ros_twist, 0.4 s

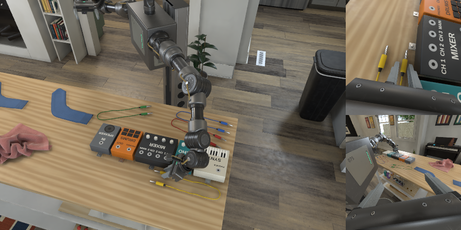R 369 -223 317, 3 95 -30, 98 4 20, 110. L 299 800 17, 49 -42 -77, -66 -75 -1, 23. Base. Camera 541 1407 1058, -29 -64 -71, -91 41 0

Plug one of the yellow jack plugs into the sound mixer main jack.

right_twist: {linear: {x: 0.000, y: 0.000, z: 0.000}, angular: {x: 0.00, y: 0.00, z: 0.00}}
right_gripper: {position: 0.110}
left_twist: {linear: {x: 0.003, y: -0.001, z: 0.001}, angular: {x: 0.00, y: 0.00, z: 0.00}}
left_gripper: {position: 0.023}
cmd_vel: {linear: {x: 0.000, y: 0.000}, angular: {z: 0.000}}
